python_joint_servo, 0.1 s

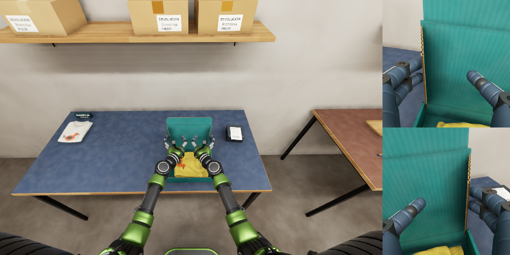R joints -16 2 85 73 -18 22, 688 -71 224, 98 -13 -17, -13 -99 0, 63, tips 0 -40 145, 12 41 147, -12 40 147. L joints -13 2 86 75 -21 19, 688 94 223, 98 12 -18, 13 -99 0, 64, tips 0 40 145, 12 -42 147, -12 -41 147. Torso joints 749. Base. Head 0 48. Camera 113 0 953, 67 0 -74, 0 -100 0
right.servo_j([-0.277, 0.042, 1.482, 1.276, -0.312, 0.378])
right.gripper.move(0.063)
right.move_thumb(0.000, -0.040, 0.145)
right.move_index(0.012, 0.041, 0.147)
right.move_middle(-0.012, 0.040, 0.147)
left.servo_j([-0.220, 0.028, 1.496, 1.317, -0.367, 0.333])
left.gripper.move(0.064)
left.move_thumb(0.000, 0.040, 0.145)
left.move_index(0.012, -0.042, 0.147)
left.move_middle(-0.012, -0.041, 0.147)
torso.move(0.749)
base.move(0.000, 0.000, 0.000)
head.move(0.001, 0.837)

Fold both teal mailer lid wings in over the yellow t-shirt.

right.servo_j([-0.283, 0.047, 1.477, 1.275, -0.307, 0.380])
right.gripper.move(0.059)
right.move_index(0.012, 0.037, 0.147)
right.move_middle(-0.012, 0.036, 0.146)
left.servo_j([-0.228, 0.029, 1.495, 1.313, -0.362, 0.338])
left.gripper.move(0.048)
left.move_index(0.012, -0.036, 0.146)
left.move_middle(-0.012, -0.035, 0.146)
